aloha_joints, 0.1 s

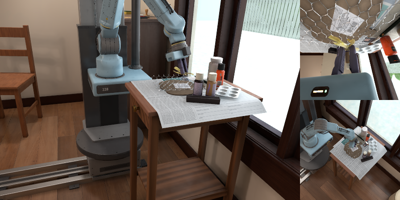R joints 3 29 47 123 -74 31 60, 459 261 562, 35 18 -92, -45 89 0, 12. Torso joints 342. Base. Camera 1361 -223 833, -87 31 -38, 33 94 3
[0.048, 0.498, 0.827, 2.155, -1.289, 0.545, 1.049, 0.17, 0.342, 0.000, 0.000, 0.000]

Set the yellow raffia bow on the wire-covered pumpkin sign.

[0.045, 0.495, 0.814, 2.169, -1.305, 0.531, 1.072, 0.00, 0.342, 0.000, 0.000, 0.000]
